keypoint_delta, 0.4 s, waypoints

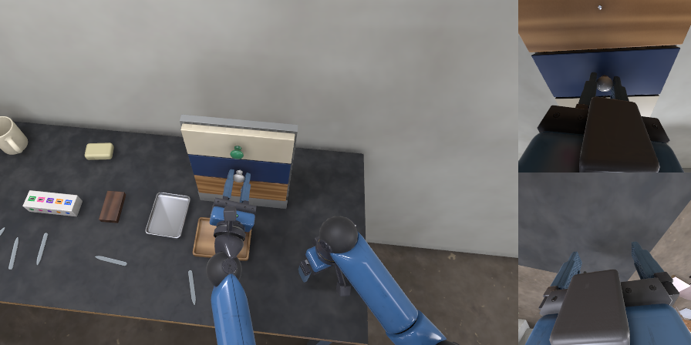R 159 967 278, 0 100 0, 92 0 40, 94. L -47 828 453, 11 0 99, -97 -24 11, 29. Camera 1039, 0 87 49, 100 0 0

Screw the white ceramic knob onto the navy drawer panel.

R500500500 L500500500529471497472528504
